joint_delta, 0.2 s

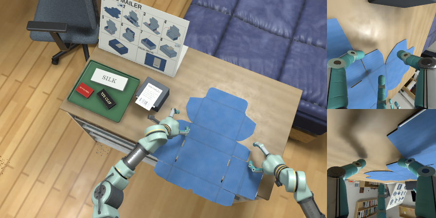R joints 28 62 -26 103 -133 71 100, 556 -386 774, 59 26 -77, 0 95 32, 80, tips 0 -47 147, 43 24 147, -41 23 146. L joints 67 8 -61 62 75 -73 -120, 706 -39 785, 46 -41 -79, 87 1 50, 79, tips 0 47 147, 42 -27 147, -40 -23 147. Torso joints 247. Base. Camera 321 33 2052, 34 -1 -94, -3 -100 0

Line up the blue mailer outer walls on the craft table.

R510504500500505508496499t500500500i498500500m500500501 L506500503498506495499499t500500500i500502500m500500500 B500500500
